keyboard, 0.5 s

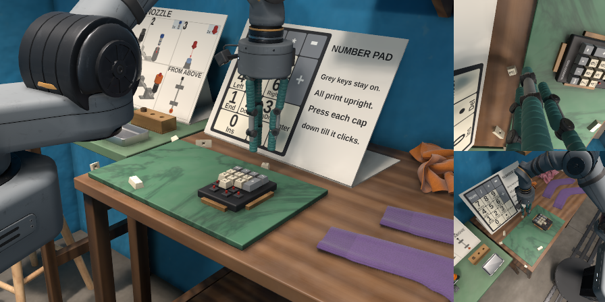R 69 348 909, -1 100 0, 24 0 -97, 27. Camera 1197, 0 37 93, 100 -1 0

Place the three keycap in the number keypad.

> d13 f8 w29 e26
